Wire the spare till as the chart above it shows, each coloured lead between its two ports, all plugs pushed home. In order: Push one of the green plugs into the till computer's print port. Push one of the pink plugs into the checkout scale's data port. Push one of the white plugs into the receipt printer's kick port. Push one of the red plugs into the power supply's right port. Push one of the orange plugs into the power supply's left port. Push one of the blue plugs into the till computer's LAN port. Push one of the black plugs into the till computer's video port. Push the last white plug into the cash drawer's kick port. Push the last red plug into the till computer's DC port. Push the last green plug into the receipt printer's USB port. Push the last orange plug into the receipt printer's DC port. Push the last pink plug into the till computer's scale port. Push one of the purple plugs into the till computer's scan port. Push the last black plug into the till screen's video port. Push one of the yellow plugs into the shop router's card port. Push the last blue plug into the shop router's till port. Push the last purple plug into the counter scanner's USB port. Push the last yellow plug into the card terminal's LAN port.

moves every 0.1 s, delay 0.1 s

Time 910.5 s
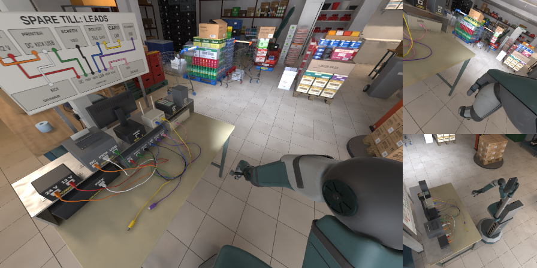C542 R549664349477597510534499594018t515524624i515570625m506544574e554542266 E532542

B505500522
B507500532
B509500541
R499500500 B511500549
B513501557
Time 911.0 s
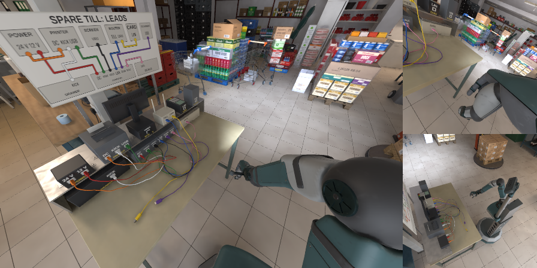C542 R549664349476597510534499594018t515524624i515570625m506544574e554542265 E532542

B515501565
B516501570
B517501575
R499500500 B518501579
B519502582
